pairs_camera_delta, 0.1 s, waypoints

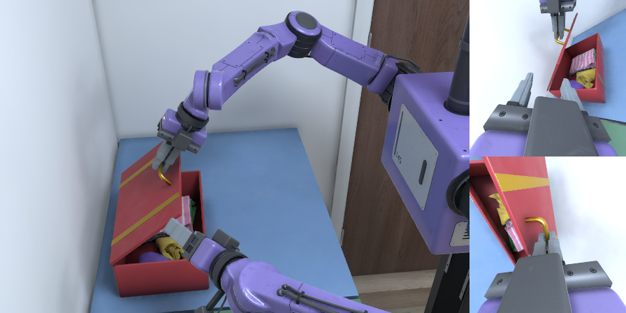R -163 16 1121, -54 73 43, -84 -40 -37, 9. L -93 143 938, -61 -32 73, 58 45 68, 58. Base. Camera 890, -2 -82 -57

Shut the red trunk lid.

R: position x=+34 y=+29 z=+24 rotation rx=+1.3 ry=+2.8 rz=-4.9 grip=-2 | L: position x=+27 y=+5 z=-39 rotation rx=+0.1 ry=+0.3 rz=+0.2 grip=+6 | base forward=+0 left=+0 turn_left=+0.0
